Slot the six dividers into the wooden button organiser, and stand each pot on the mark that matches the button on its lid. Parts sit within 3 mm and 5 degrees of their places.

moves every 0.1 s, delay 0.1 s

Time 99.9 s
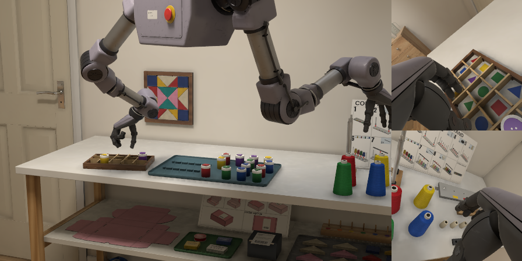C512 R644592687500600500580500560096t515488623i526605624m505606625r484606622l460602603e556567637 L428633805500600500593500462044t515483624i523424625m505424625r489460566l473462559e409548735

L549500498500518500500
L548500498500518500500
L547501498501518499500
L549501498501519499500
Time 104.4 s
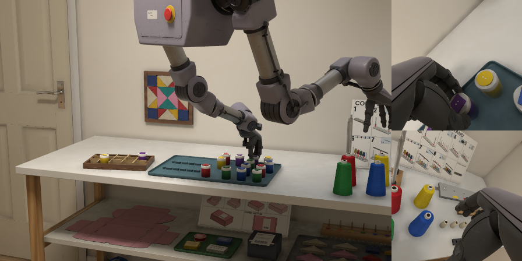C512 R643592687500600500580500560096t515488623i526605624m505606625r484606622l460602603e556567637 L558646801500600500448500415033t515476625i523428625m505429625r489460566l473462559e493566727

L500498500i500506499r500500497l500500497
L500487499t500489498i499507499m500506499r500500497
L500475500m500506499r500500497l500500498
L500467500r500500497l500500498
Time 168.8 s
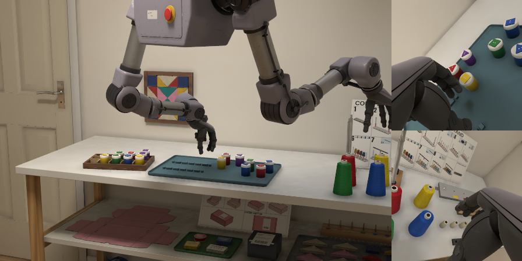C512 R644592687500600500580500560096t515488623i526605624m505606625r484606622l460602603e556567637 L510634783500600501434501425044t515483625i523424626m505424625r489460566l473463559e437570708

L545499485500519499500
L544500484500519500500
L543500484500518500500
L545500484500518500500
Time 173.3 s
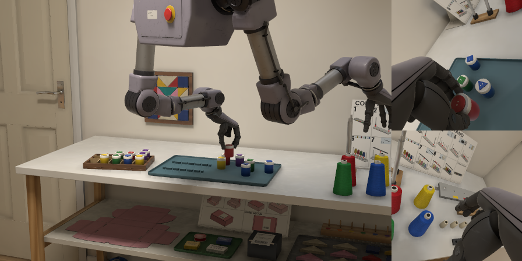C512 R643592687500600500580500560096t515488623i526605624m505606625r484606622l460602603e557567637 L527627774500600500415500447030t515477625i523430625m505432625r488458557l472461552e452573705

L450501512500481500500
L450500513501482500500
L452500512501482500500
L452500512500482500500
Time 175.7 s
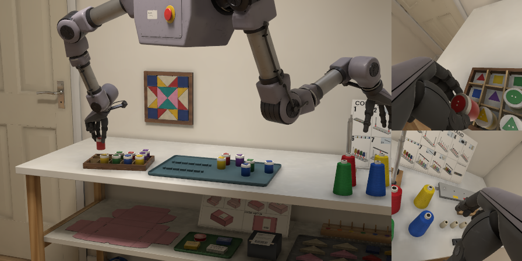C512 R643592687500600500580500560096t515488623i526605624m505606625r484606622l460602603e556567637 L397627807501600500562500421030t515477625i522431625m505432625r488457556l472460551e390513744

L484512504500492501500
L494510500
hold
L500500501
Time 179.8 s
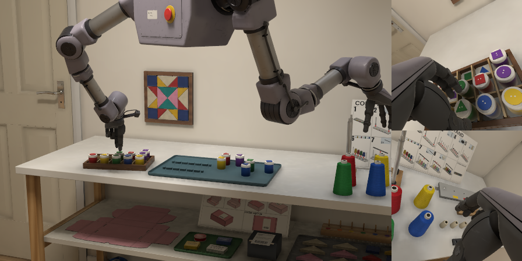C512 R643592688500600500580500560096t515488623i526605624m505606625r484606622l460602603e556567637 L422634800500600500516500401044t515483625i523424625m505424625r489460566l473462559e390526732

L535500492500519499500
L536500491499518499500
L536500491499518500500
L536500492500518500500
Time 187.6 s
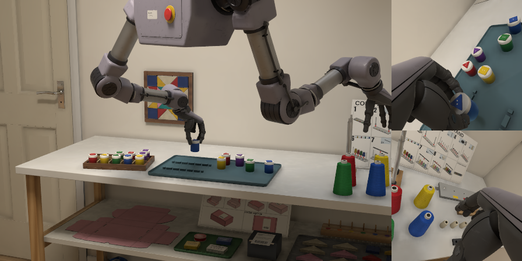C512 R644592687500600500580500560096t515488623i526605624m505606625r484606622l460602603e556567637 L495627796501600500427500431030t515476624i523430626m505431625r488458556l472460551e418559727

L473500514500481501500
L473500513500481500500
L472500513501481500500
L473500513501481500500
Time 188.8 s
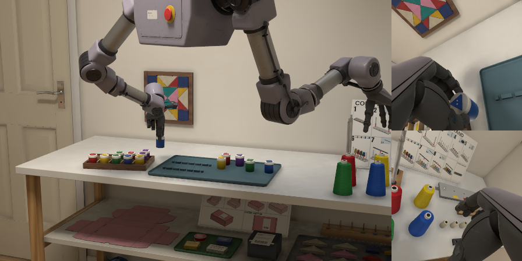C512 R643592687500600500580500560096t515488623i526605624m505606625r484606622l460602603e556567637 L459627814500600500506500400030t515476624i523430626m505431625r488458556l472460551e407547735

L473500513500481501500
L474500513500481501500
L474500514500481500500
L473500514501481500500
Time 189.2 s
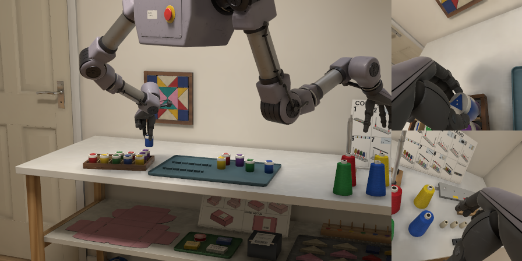C512 R644592687500600500580500560096t515488623i526605624m505606625r484606622l460602603e556567637 L447627819500600500534499406030t515476624i523430626m505431625r488458556l472460551e407544739

L473500513500482501500
L474501512500482501500
L480506511500485501500
L487512506500488500500
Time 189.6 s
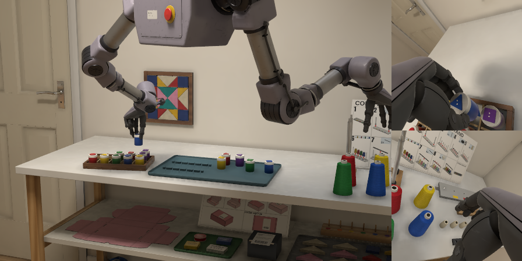C512 R643592688500600500580500560096t515488623i526605624m505606625r484606622l460602603e556567637 L435627825500600500559500419030t515476624i523430626m505431625r488458556l472460551e408543743

L495510502500494500500
hold
L500500500
hold
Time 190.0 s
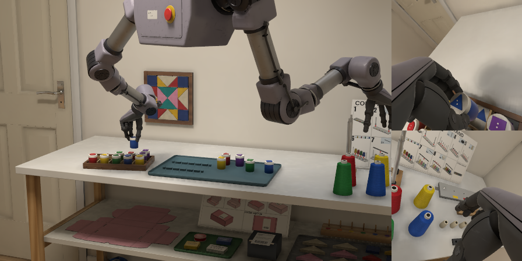C512 R643592687500600500580500560096t515488623i526605624m505606625r484606622l460602603e556567637 L432631827500600500567500426030t515476624i523430626m505431625r488458556l472460551e412546743

hold
L500500500
L499505500
L499515499
L500522498t500489497m500504499r500499500
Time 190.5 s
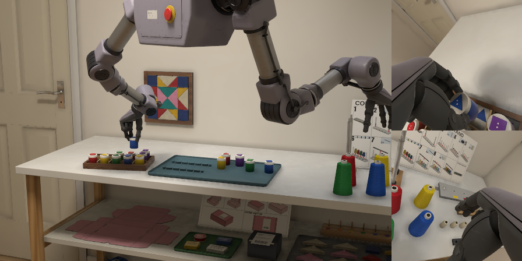C512 R643592688500600500580500560096t515488623i526605624m505606625r484606622l460602603e556567637 L432632827500600500567500426030t515476624i523430626m505431625r488458556l472460551e413547743

L501525499
L500523500
L500517500
L500510499
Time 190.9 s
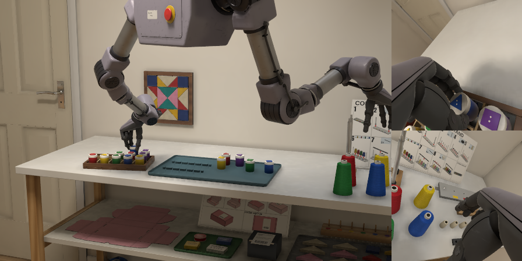C512 R644592687500600500580500560096t515488623i526605624m505606625r484606622l460602603e556567637 L432642827500600500567500426030t514476624i523430626m505431625r488457556l472460551e421554740

hold
L500501500
hold
Lt502489498
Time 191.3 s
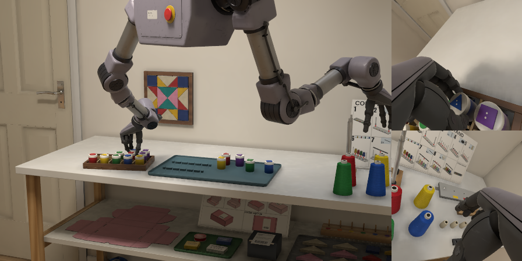C512 R643592687500600500580500560096t515488623i526605624m505606625r484606622l460602603e556567637 L432645826500600500567500426030t513476624i523430626m505431625r488457556l472460551e423556740

Lt501494499i500504499m500502499
Lt500499500i500499500m500501500
Lt500501500m500499500
Li500499500m500499500
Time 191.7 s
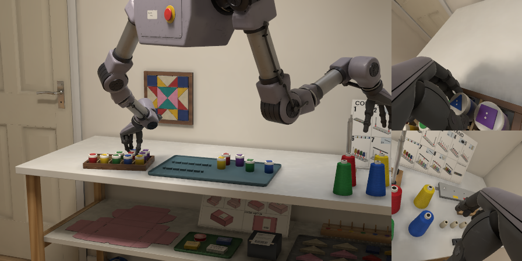C512 R643592687500600500580500560096t515488623i526605624m505606625r484606622l460602603e556567637 L432645826500600500567500426032t514477624i523429625m505430625r488457556l472460551e423556740

Lt500501500i500499500m500499500
Li500499500m500498500
Lt500505500i500495500m500495500
Lt501505500m500495500r500502504l500501504
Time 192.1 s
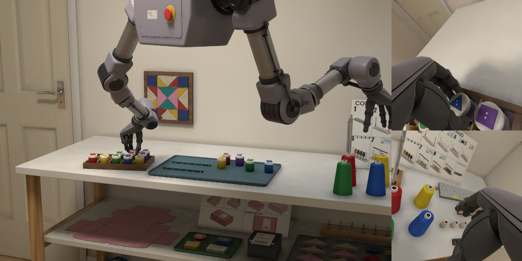C512 R643592687500600500580500560096t515488623i526605624m505606625r484606622l460602603e556567637 L432645826500600500567500426035t513478624i523427626m505428625r488457556l472460551e423556740

Lr500501505l501503505
Lr500501505l501502506
L500493500t501500500r500501505l500501505
L500481500500501500500r500501505
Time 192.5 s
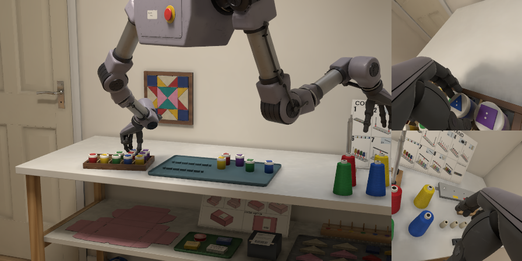C512 R644592687500600500580500560096t515488623i526605624m505606625r484606622l460602603e556567637 L432645826500600500567500426044t514483624i523423626m505424625r488458561l473463556e423556740

L505476499500504500500r500501504l500500502
L515478495500509500500r500501502
L527485491500513500500
L536492488500517500500
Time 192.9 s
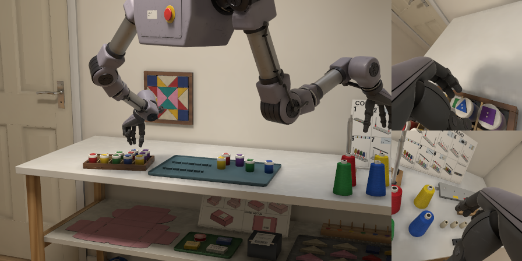C512 R643592688500600500580500560096t515488623i526605624m505606625r484606622l460602603e556567637 L436635825500600501560501420044t515482624i523423626m505424625r489460566l473462559e415551740

L542498486499518500500
L543500485499518500500
L543500486500519499500
L543500486500519499500
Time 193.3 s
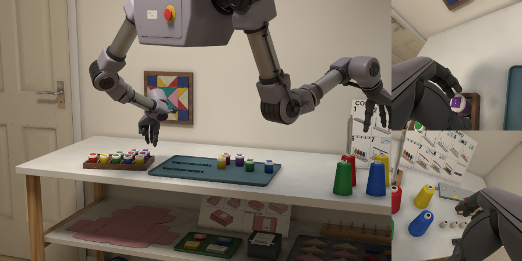C512 R644592687500600500580500560096t515488623i526605624m505606625r484606622l460602603e556567637 L454634819499600500535500407044t515482624i523423626m505424625r489460566l473462559e417554735

L544500485500519500500
L543500485500518500500
L543500486500518499500
L544501486500519499500
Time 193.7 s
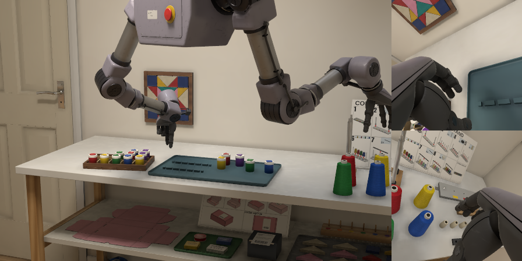C512 R643592687500600500580500560096t515488623i526605624m505606625r484606622l460602603e556567637 L473634812499600500508500400044t515482624i523423626m505424625r489460566l473462559e423560729

L544500486500519499500
L544500485499519500500
L543500485499518500500
L543500485500518499500
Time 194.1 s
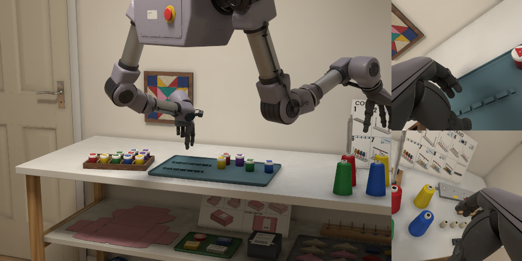C512 R643592688500600500580500560096t515488623i526605624m505606625r484606622l460602603e556567637 L493634806499600500479500402044t515482624i523423626m505424625r489460566l473462559e432566724

L542500486500519499500
L543500486500519500500
L543500486500518500500
L543500486500518500500
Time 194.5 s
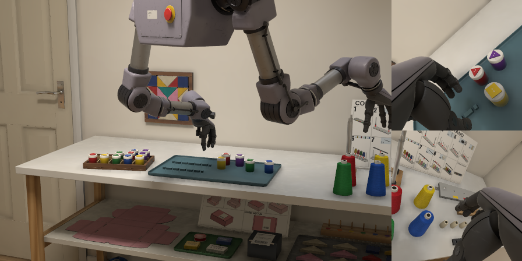C512 R643592688500600500580500560096t515488623i526605624m505606625r484606622l460602603e556567637 L512634799500600500452500412044t515482624i523423626m505424625r489460566l473462559e444571719

L544500485499519500500
L543500486499519500500
L544500486500519499500
L543500485500518499500
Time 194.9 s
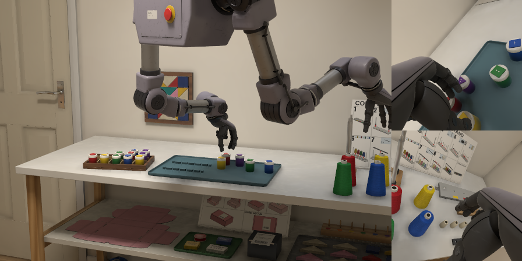C512 R643592687500600500580500560096t515488623i526605624m505606625r484606622l460602603e556567637 L532634793500600500429500430044t515482624i523423626m505424625r489460566l473462559e458573718

L540501486500518500500
L537502488500517500500
L530507490500514500500
L518515493499510500500
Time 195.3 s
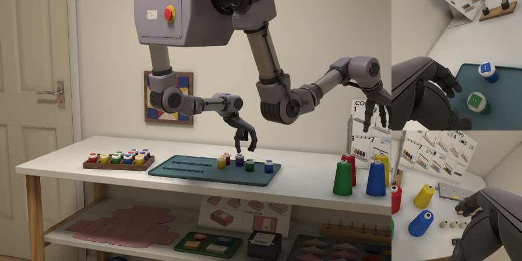C512 R644592688500600500580500560096t515488623i526605624m505606625r484606622l460602603e556567637 L549635787500600500413500451044t515482624i523423626m505424625r489460566l473462559e472573718

L507515497499506500500
L502507500
hold
hold
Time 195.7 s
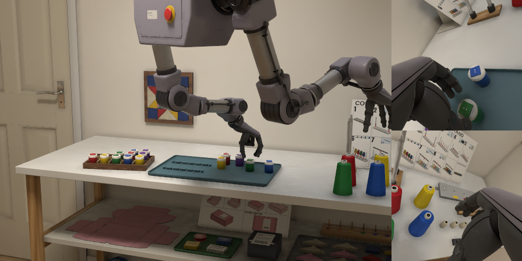C512 R643592687500600500580500560096t515488623i526605624m505606625r484606622l460602603e556567637 L552639786500600500410500457044t515482624i523423626m505424625r489460566l473462559e477572720

hold
L499507500
L499514500
L500514500
L500512500
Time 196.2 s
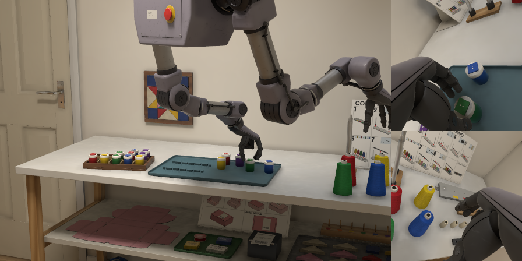C512 R643592687500600500580500560096t515488623i526605624m505606625r484606622l460602603e556567637 L552643786500600500410499457044t515482624i523423626m505424625r489460566l473462559e477571720

L500507499
hold
L500500500
Lt500498500i500502500m500502500
Lt500495500i499505500m500505500
Li499506500m500505500
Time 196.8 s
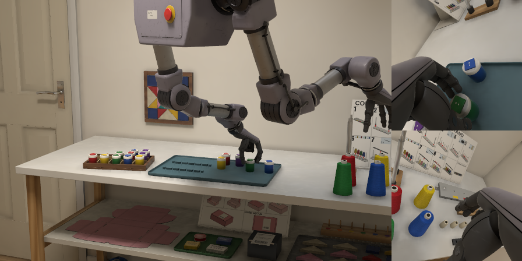C512 R643592687500600500580500560096t515488623i526605624m505606625r484606622l460602603e556567637 L552646786500600500410500457043t515482624i523423626m505424625r489460566l473462559e478571721

Lt500496500i499506500m500505500
Lt500496500i499506500m500505500
Lt500499500i500501500m500505500
Lt500501500m500502500
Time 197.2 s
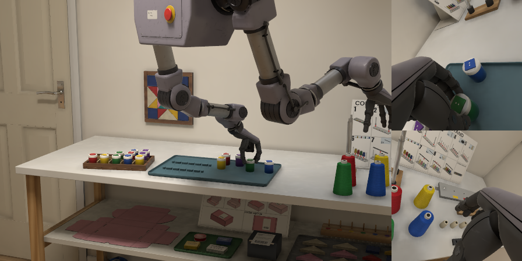C512 R643592687500600500580500560096t515488623i526605624m505606625r484606622l460602603e556567637 L552645786500600500410500457032t515478625i522430626m505432626r489460566l473462559e478571721

Lt500495499i500504499m500501499
Lt501490498i499506498m500503498r500500498l500500498
Li500506499r500500497
L500498500r500500497l500500497
L500487500r500500497
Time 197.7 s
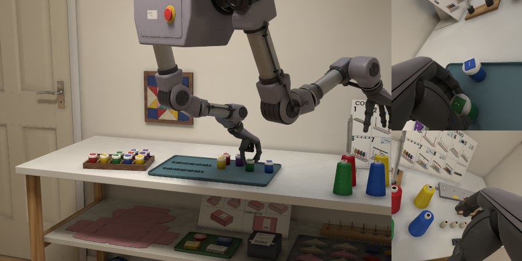C512 R643592687500600500580500560096t515488623i526605624m505606625r484606622l460602603e556567637 L552646786500600500410500457031t515478624i522431625m505432625r489460564l473462558e478571721

L500475500r500500497l500500498
L500467500500499500500r500500497l500500498
L498464501500497500500t501491498r500499497l500500498
L489472504500493500500t501490498m500504499r500499497l500499498
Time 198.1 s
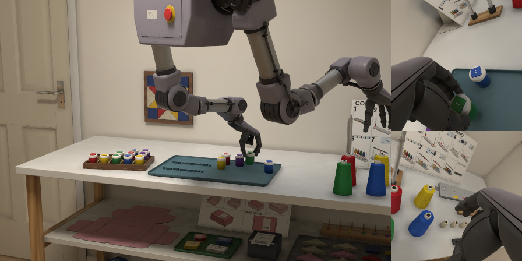C512 R643592687500600500580500560096t515488623i526605624m505606625r484606622l460602603e556567637 L552636786500600500410500456031t515477624i522431626m505432625r489460560l473462555e476572719

L477483508500489500500t501489498i499507498l500499498
L465492512500485500500m500505499r500499498l500499498
L456497515500483500500t501489498
L453500515500482500500t501488498r500499499l500499499
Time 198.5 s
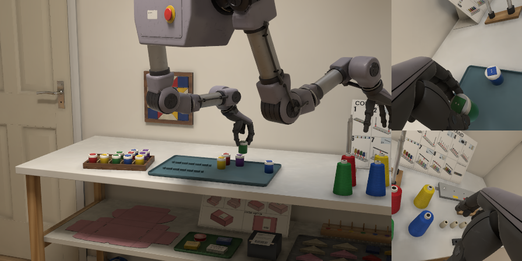C512 R644592687500600500580500560096t515488623i526605624m505606625r484606622l460602603e557567637 L543627789500600500418500442030t515477624i522431625m505432625r488459557l473461552e467573717

L453500515500481500500r500499499l500499499
L453500515500481500500
L452501515500481501500
L453501515500481501500
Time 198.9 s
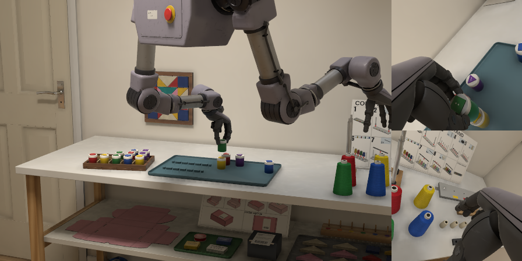C512 R644592687500600500580500560096t515488623i526605624m505606625r484606622l460602603e557567637 L522627796501600500438500422030t515477624i522431625m505432625r488457556l472460551e450572719

L454500515500481500500
L454500516500481500500
L453500516501481500500
L453500515501482500500
